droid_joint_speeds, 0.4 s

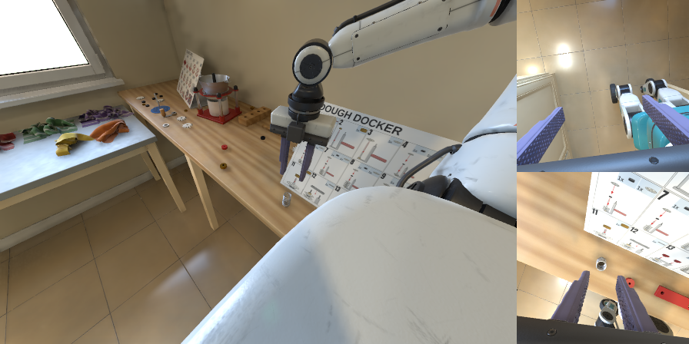R joints 7 130 -9 129 122 -67 102, 301 -372 144, 0 0 -100, -97 -26 0, 44. L joints 3 125 39 123 -37 98 -130, 257 270 308, 0 0 -100, 0 -100 0, 128. Torso joints 392. Base. Head -46 43. Camera 128 -59 467, 51 -52 -68, -72 -70 0

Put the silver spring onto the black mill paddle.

[-0.05, -0.01, -0.01, 0.02, -0.05, 0.06, 0.03, 0.66, 0.00, 0.00, 0.00, 0.00, 0.00, 0.00, 0.00, 0.00, 0.000, 0.001, 0.000, 0.000, 0.00, 0.00]
